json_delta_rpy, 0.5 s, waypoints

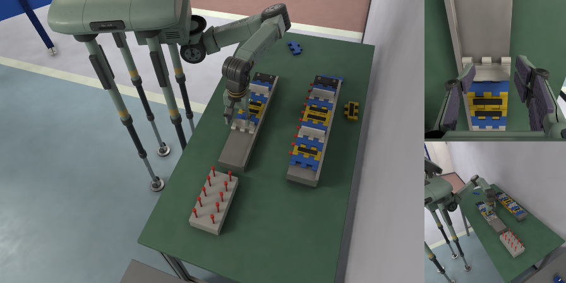R 407 -365 97, 0 -1 -100, -94 35 0, 60. Base. Camera 418 -1124 1035, -9 58 -81, 100 3 -9

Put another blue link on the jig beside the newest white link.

{"arm": {"position": {"x": 98.6, "y": 108.8, "z": 31.7}, "rotation": {"roll": 0.4, "pitch": 0.0, "yaw": -14.8}}, "base": {"forward": -0.2, "left": -0.1, "turn_left": 0.0}}
